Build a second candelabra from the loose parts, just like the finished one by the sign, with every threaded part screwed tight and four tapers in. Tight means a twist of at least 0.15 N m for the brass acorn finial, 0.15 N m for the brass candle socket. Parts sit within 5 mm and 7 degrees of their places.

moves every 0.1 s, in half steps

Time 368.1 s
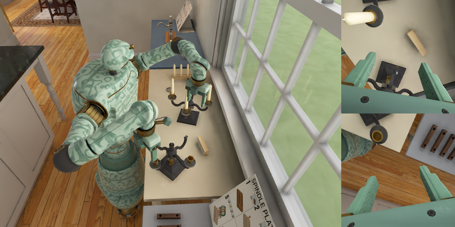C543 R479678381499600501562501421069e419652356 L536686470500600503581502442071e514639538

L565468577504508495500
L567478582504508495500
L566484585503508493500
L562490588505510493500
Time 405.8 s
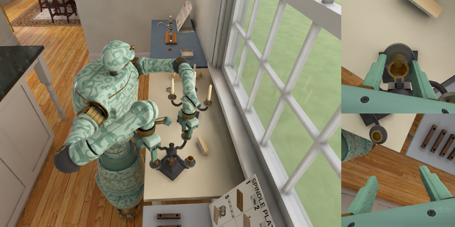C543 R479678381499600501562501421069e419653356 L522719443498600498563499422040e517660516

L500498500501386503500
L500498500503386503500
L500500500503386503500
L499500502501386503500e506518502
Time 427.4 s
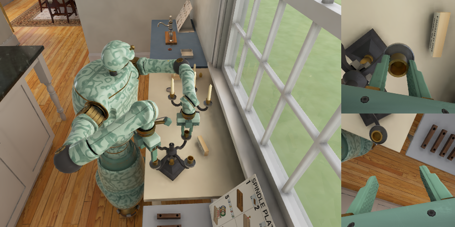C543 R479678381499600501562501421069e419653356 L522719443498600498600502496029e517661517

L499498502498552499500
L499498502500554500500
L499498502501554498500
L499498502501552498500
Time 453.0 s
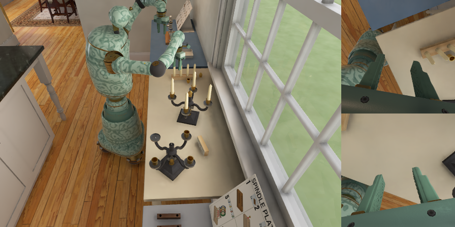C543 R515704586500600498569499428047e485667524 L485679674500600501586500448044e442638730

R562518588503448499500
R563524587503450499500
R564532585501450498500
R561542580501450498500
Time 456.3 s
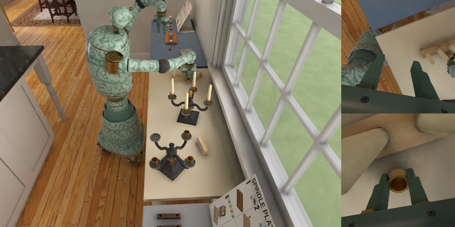C543 R539755620500600499600500495028e489692570 L485679674500600500586500448044e442638730

R498466499
R500442500
R498422499
R499406497
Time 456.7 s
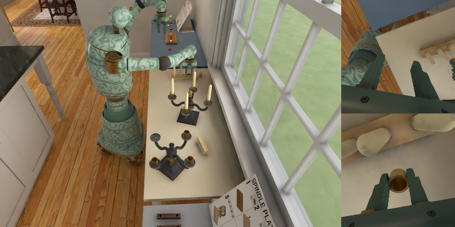C543 R539742620500600500600500495028e490685568 L485679674500600500586500448044e442638730

R495398492500504500500
R487396484500508500500e506448474
R475404471499512502500
R462418453499516502500
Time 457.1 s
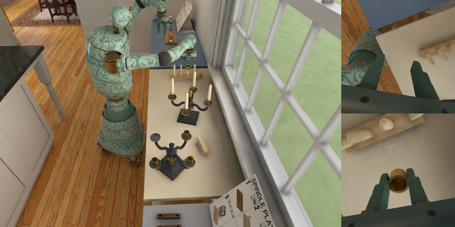C543 R535721616500600500599500488028e491674561 L485679674500600500586500448044e442638730

R451432438499520502500
R440446427499520502500
R437456420499520502500
R434466416499520502500
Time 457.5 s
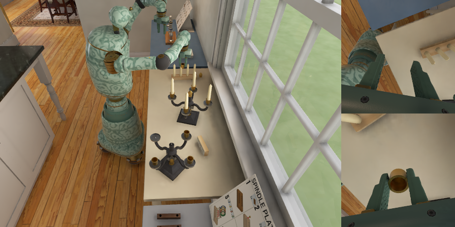C543 R523710600501600500597499474028e490668541 L485679674500600500586500448044e442638730

R433472414499520502500
R434478410499520502500
R437484409499522502500e464508409
R437488407497522501500
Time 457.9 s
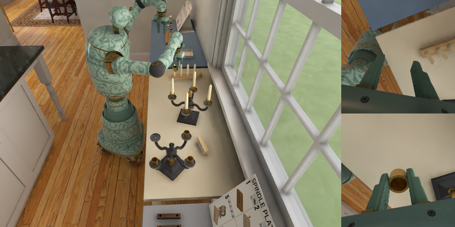C543 R509705582502600500591498460028e483668520 L485679674500600500586500448044e442638730

R440492406497520501500
R441494404499520502500
R443496403499520502500
R446498402499522502500
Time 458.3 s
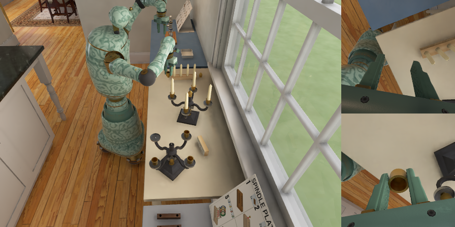C543 R497704562502600499585498447028e471669501 L485679673500600500586500448044e442638730

R450498401499522502500
R454500398497520501500
R457500395497520501500
R461500395500520500500
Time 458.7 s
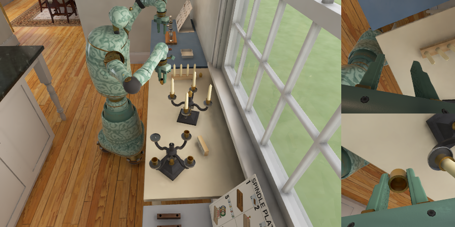C543 R488705540501600499576498435028e452671486 L485679674500600500586500448044e442638730

R464500394500520500500
R468500393498522499500
R471500392497522501500
R476500390497520501500
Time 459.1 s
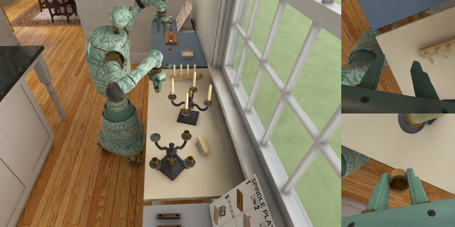C543 R481705518501600499565498424028e430674477 L485679674500600500586500448044e442638730

R481500390498520499500
R483500388498520499500
R485500389498520499500
R488502388498522499500
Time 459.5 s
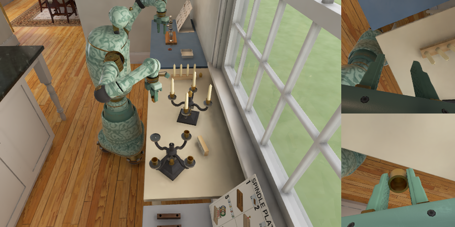C543 R478705495502600499553498415028e415677476 L485679673500600500586500448044e442638730

R490504387498522499500e459494501
R493504386498520499500e467484502
R495504386498520499500
R497504387498520499500
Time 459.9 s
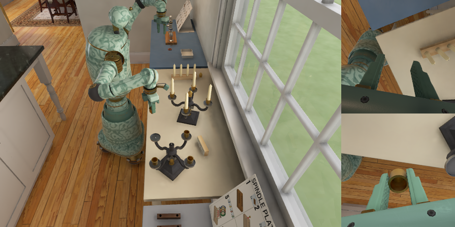C543 R476705472502600499540498408028e408675476 L485679673500600500586500448044e442638730

R499506386496518499500
R501508387496516499500
R501514393498512499500
R501522404497508501500
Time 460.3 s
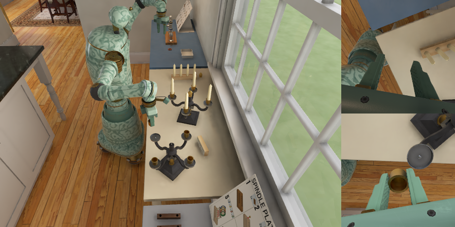C543 R476708450503600499530499405028e411674476 L485678673500600500586500448044e442638730

R499526425
R500524451
R499516474
R500506489498500499500
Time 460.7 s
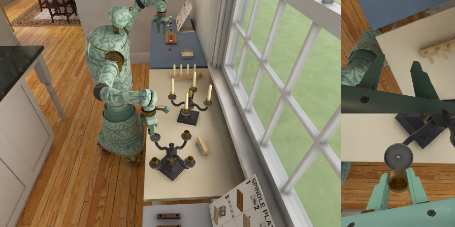C543 R477712441502600498529498404028e414674476 L485678673500600501586500448044e442638730

R499500497
hold
hold
R500500500
R502500501
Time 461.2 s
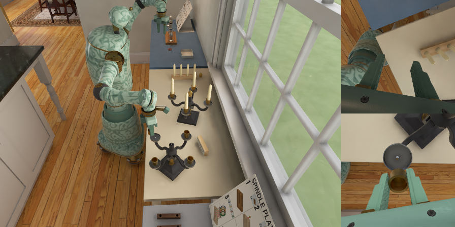C543 R477712440502600498529497404028e414674476 L485679673500600501586500448044e442638730

R504500501
R506502502
R508504501
R508504501
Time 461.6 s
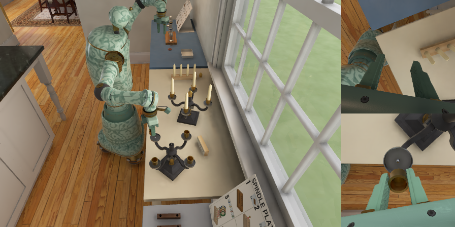C543 R478713441502600498529497404028e416675476 L485679673500600501586500448044e442638730

R508502501
R510502502
R510504502
R508504501
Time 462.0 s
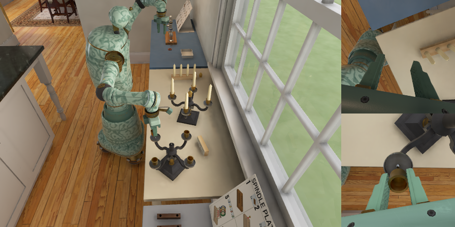C543 R480714441502600498529497404028e417675476 L485679673500600501586500448044e442638730

R506506502
R504506501
R502508501
R500510500
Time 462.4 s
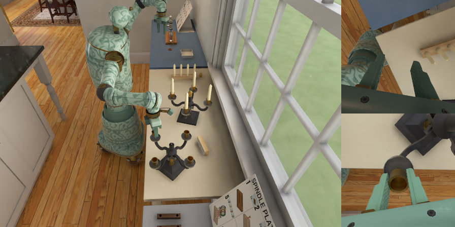C543 R481716441502600498529497404028e418675476 L485679673500600501586500448044e442638730

R500510500
R500508500
R500510500
R498510499
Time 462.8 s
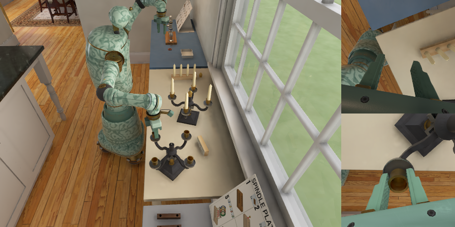C543 R482718441502600498529497404028e418675476 L485679674500600501586500448044e442638730

R498506499
R498506499
R500506500
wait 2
R501500498500500500500
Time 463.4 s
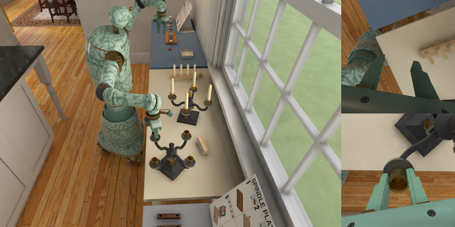C543 R481718441503600497529497404028e417675476 L485679674500600500586500448044e442638730

hold
hold
hold
R500500500
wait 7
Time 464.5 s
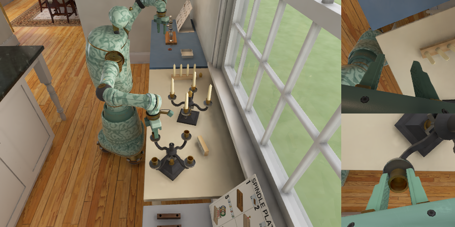C543 R481718441503600497529497404028e417675476 L485679674500600501586500448044e442638730

R500500500500500500516
hold
hold
hold
hold
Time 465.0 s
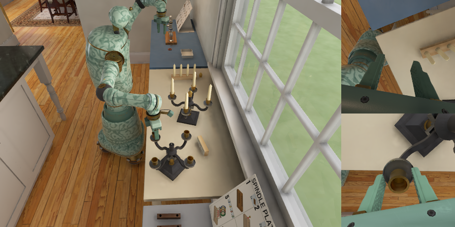C543 R482718441503600497529497404044e418675476 L485678673500600501586500448044e442638730

R498500499
R496502499
hold
R496498499
hold
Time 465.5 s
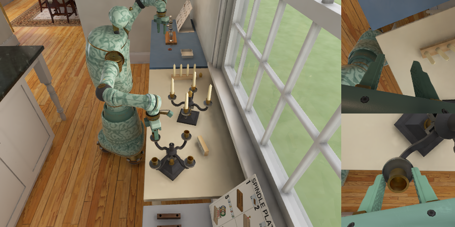C543 R481719441503600497529497404044e417675476 L485678673500600501586500448044e442638730

hold
R499498502502500501460
R499498502502500501460
R500500500500500500466
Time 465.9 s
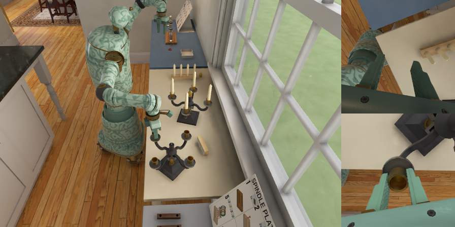C543 R481718441502600498529498404028e417675476 L485679673500600501586500448044e442638730

hold
hold
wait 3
R500500500501546498500
R500498500503592497500
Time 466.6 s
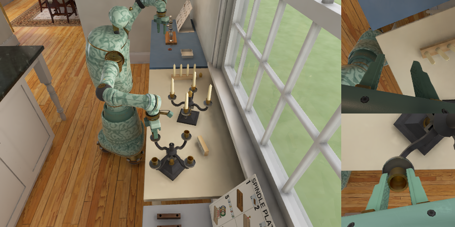C543 R481719441503600498517498402028e417675476 L485679674500600501586500448044e442638730

R498498499503612497500
R500498500503614497500
R498498499503614497500
R500498500503612497500
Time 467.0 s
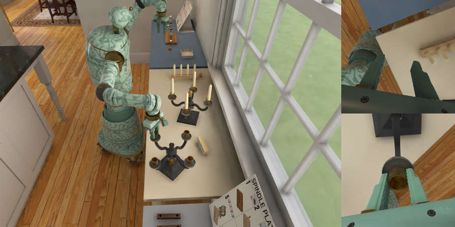C543 R481718441502600498439500421028e417675476 L485679673500600501586500448044e442638730

R500498500501612496500
R500498500501614496500e499508497
R498498499503614497500
R500498500503614497500
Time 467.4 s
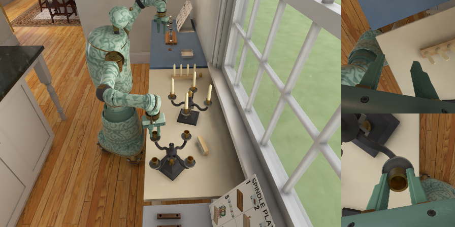C543 R481719441503600498400502493028e417676476 L485679673500600501586500448044e442638730

R500498500503614497500
R498498499501614496500
R498498499501612496500
R500498500503612497500
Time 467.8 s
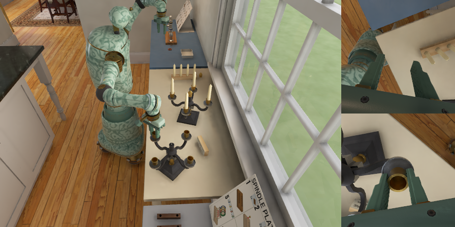C543 R481719441502600498428503569028e417676476 L485679673500600501586500448044e442638730

R500496500503614497500
R500496500501614496500
R498496499501614496500e498508499 Le500498500
R498496499501614496500
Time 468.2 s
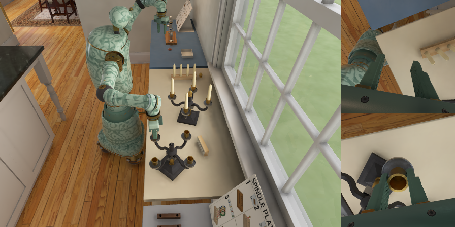C543 R481719441502600498503502600028e418677476 L485678673500600501586500448044e442638730

R500496500502614494500
R499498502501604496500
R499496502501566496500
R500496500501524498500
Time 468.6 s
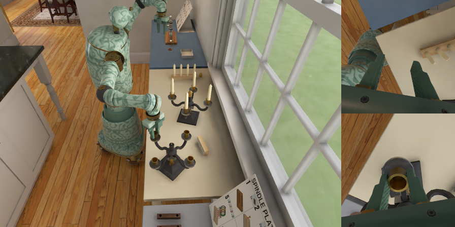C543 R481719441502600498567500574028e418677476 L485679673500600501586500448044e442638730

R498496499
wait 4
R499496502
hold
hold
R497494501500500500510
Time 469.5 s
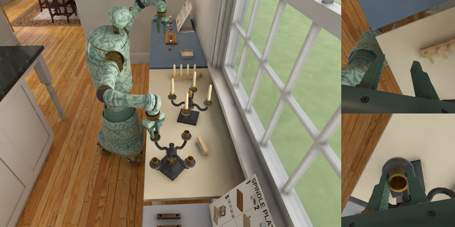C543 R481719441502600498568500573028e418677476 L485679673500600501586500448044e442638730

hold
hold
hold
R500502500498476499500
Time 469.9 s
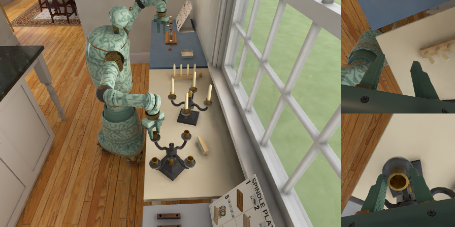C543 R481718441502600498568500573038e418677476 L485679674500600501586500448044e442638730

R500500500497434501500
R500498500497404503500
R500498500497392503500
R500500500497390503500
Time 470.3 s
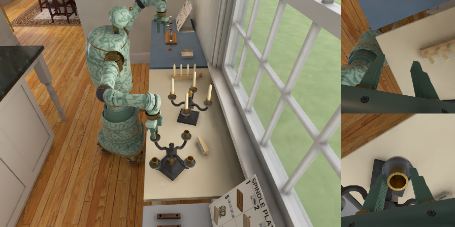C543 R481718441503600498513502599038e417677476 L485679674500600501586500448044e442638730

R497500501497390503500
R497500501497392503500e499504497
R500498500497392503500
R502498501497390503500
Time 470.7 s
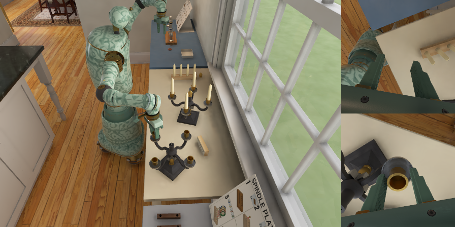C543 R481718441503600498437503578038e417677476 L485679674500600501586500448044e442638730

R500500500497390503500
R498500499497390503500
R498500499497392503500
R499500502497392503500
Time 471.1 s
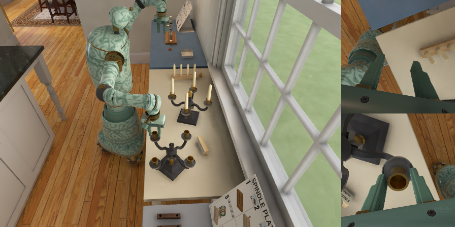C543 R481718441502600498400503508038e417676476 L485678673500600501586500448044e442638730

R499498502497392501500
R500498500497392501500e499504497
R498500499497390503500
R500500500497390503500
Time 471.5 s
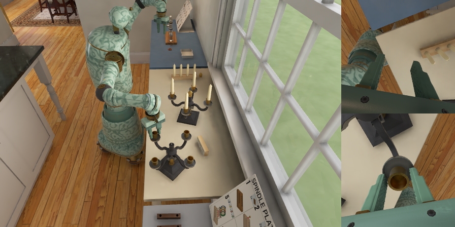C543 R481718441503600498425501434038e417676476 L485678673500600501586500448044e442638730

R500500500497390503500
R500498500497392503500
R497498501497392503500
R497500501497390501500
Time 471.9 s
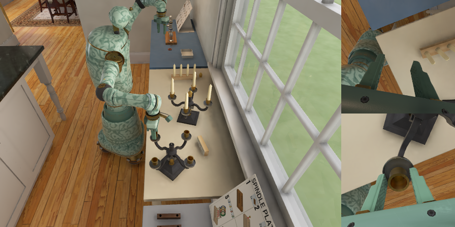C543 R481718441502600498495498400038e417675476 L485679673500600501586500448044e442638730

R500500500497390501500
R500498500497392503500
R500498500497390503500e501504498
R498500499497390503500
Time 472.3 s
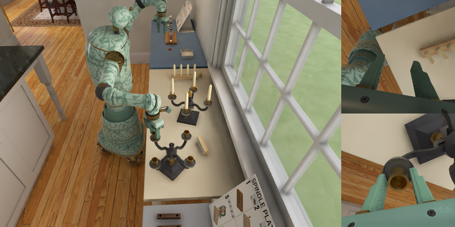C543 R481718441503600498569497428038e417675476 L485679674500600501586500448044e442638730

R500500500497390501500
R497500501497392503500
R499498502497392503500
R500498500497414503500
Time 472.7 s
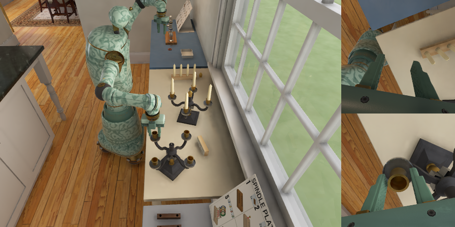C543 R481718441503600498600497500038e417674476 L485679673500600501586500448044e442638730

R498500499499458502500
R500500500500490500500
hold
R500498500500500500462
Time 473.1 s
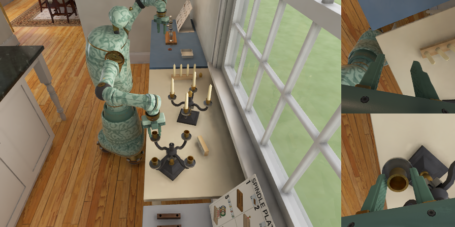C543 R481718441503600498598498519038e417674476 L485679673500600501586500448044e442638730

hold
hold
hold
R497500501501524498500
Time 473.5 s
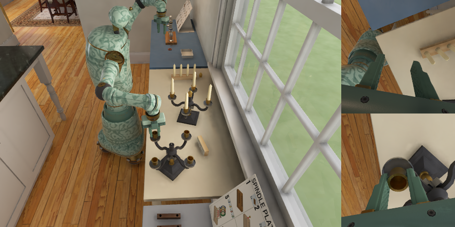C543 R481718441503600498598498519029e417674476 L485679673500600501586500448044e442638730

R497500501503568499500
R498498499503598499500
R500498500503608497500e501510498
R499498502503608497500
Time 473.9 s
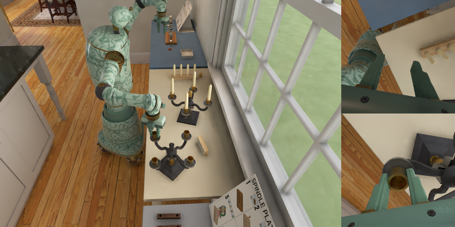C543 R481718441503600498591497458029e417674476 L485679674500600501586500448044e442638730

R499498502503608497500
R497498501503610497500
R497498501503610497500
R497498501503610497500
